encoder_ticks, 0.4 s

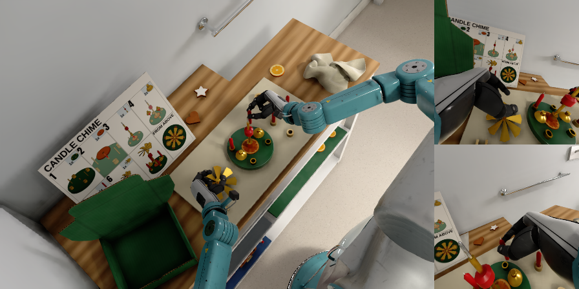R joints 62 36 -83 101 3 -61 146, 594 -105 991, 52 59 -62, 75 -66 0, 1, tips 15 35 124, 17 56 125, 6 45 63. L joints 41 48 -62 112 9 -38 119, 524 118 984, 30 -75 -59, -93 -36 0, 16, tips 15 -25 124, 15 -68 125, 7 -44 74. Torso joints 382. Base. Camera 117 328 2027, 40 -24 -88, -69 -72 -12
2754,2460,1107,3200,2077,1355,3704,1,15,35,124,17,56,125,6,45,63,2510,2599,1344,3318,2151,1613,3402,16,15,-25,124,15,-68,125,7,-44,74,382,0,0,2048

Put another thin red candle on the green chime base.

2734,2425,1105,3147,2045,1379,3711,0,17,44,122,18,48,122,6,45,63,2510,2599,1344,3317,2151,1614,3402,15,15,-26,124,15,-68,125,7,-44,74,382,0,0,2048
